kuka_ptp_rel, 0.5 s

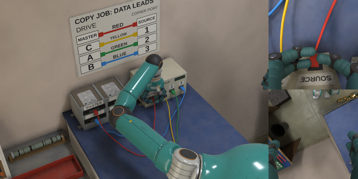R joints 162 73 -77 101 140 -115 -14, 333 -163 324, 0 0 -100, 0 100 0, 126, tips 0 -75 146, 12 74 147, -12 74 147. L joints 100 68 -53 82 87 -101 -39, 599 296 38, 8 0 -100, -25 97 -2, 4, tips 0 14 129, 12 -4 130, -12 -10 129. Torso joints 381. Base. Camera -852 407 1290, 78 -1 -63, -4 -100 -4

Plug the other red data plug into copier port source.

R: PTP_REL {A1 0.02, A2 -0.08, A3 -0.01, A4 -0.04, A5 0.00, A6 0.01, A7 0.03}
L: PTP_REL {A1 0.03, A2 0.05, A3 0.04, A4 -1.34, A5 -0.20, A6 0.03, A7 -1.40}
L: GRIP(0.0)
SET_base({forward -0.3, left 0.0, turn_left 0.03})
